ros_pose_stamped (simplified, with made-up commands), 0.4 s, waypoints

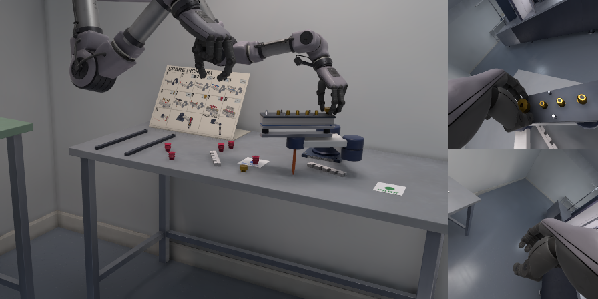R 480 -320 408, 1 0 -100, 100 -1 1, 32, tips 15 23 124, 23 71 125, 5 71 125, -11 40 66, -27 37 59. L 574 315 231, -1 0 -100, -85 52 1, 30, tips 15 -24 123, 22 -68 125, 5 -70 125, -12 -42 56, -28 -39 51. Base. Camera 1004 -1310 564, -42 86 -28, 89 45 3
right_pose: {position: {x: 0.4799, y: -0.3204, z: 0.4084}, orientation: {x: 0.710, y: 0.705, z: 0.004, w: 0.000}}
right_gripper: {position: 0.0324}
right_thumb: {thumb_x: 0.0149, thumb_y: 0.0233, thumb_z: 0.1239}
right_index: {index_x: 0.0226, index_y: 0.0709, index_z: 0.1248}
right_middle: {middle_x: 0.0050, middle_y: 0.0706, middle_z: 0.1250}
right_ring: {ring_x: -0.0113, ring_y: 0.0399, ring_z: 0.0658}
right_little: {little_x: -0.0270, little_y: 0.0373, little_z: 0.0592}
left_pose: {position: {x: 0.5743, y: 0.3154, z: 0.2308}, orientation: {x: 0.490, y: -0.872, z: -0.001, w: 0.004}}
left_gripper: {position: 0.0301}
left_thumb: {thumb_x: 0.0150, thumb_y: -0.0240, thumb_z: 0.1234}
left_index: {index_x: 0.0224, index_y: -0.0682, index_z: 0.1249}
left_middle: {middle_x: 0.0050, middle_y: -0.0700, middle_z: 0.1251}
left_ring: {ring_x: -0.0117, ring_y: -0.0418, ring_z: 0.0559}
left_little: {little_x: -0.0276, little_y: -0.0393, little_z: 0.0510}
base: {forward: 0.0000, left: 0.0000, turn_left: 0.000}

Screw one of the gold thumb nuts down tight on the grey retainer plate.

right_pose: {position: {x: 0.4799, y: -0.3204, z: 0.4083}, orientation: {x: 0.710, y: 0.705, z: 0.003, w: 0.000}}
right_gripper: {position: 0.0325}
right_thumb: {thumb_x: 0.0149, thumb_y: 0.0228, thumb_z: 0.1239}
right_index: {index_x: 0.0228, index_y: 0.0701, index_z: 0.1248}
right_middle: {middle_x: 0.0050, middle_y: 0.0708, middle_z: 0.1250}
right_ring: {ring_x: -0.0115, ring_y: 0.0405, ring_z: 0.0652}
right_little: {little_x: -0.0271, little_y: 0.0375, little_z: 0.0591}
left_pose: {position: {x: 0.5761, y: 0.3144, z: 0.2307}, orientation: {x: 0.795, y: -0.607, z: 0.000, w: 0.002}}
left_gripper: {position: 0.0314}
left_thumb: {thumb_x: 0.0150, thumb_y: -0.0233, thumb_z: 0.1244}
left_index: {index_x: 0.0223, index_y: -0.0691, index_z: 0.1249}
left_middle: {middle_x: 0.0050, middle_y: -0.0702, middle_z: 0.1250}
left_ring: {ring_x: -0.0115, ring_y: -0.0398, ring_z: 0.0647}
left_little: {little_x: -0.0273, little_y: -0.0375, little_z: 0.0591}
base: {forward: -0.0001, left: 0.0000, turn_left: 0.000}
